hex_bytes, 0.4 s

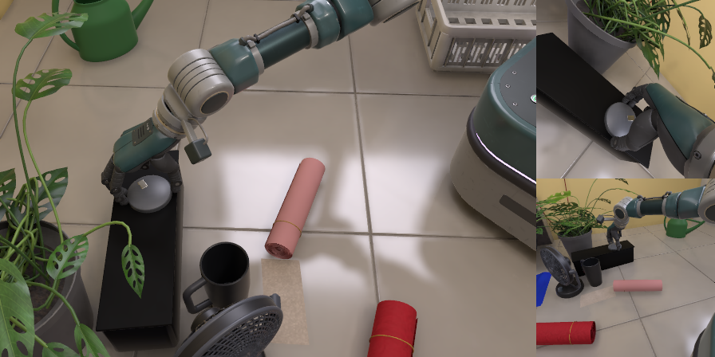R -195 630 476, -2 100 -1, -98 -3 -21, 68, tips 15 4 124, 24 87 126, 6 87 125, -10 40 65, -21 39 59. Camera 743, 0 78 62, 100 0 0

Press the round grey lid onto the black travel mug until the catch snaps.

7FE80080080080080074D80983D8008077B17FF7FF7B87FD8018007E28098017D6
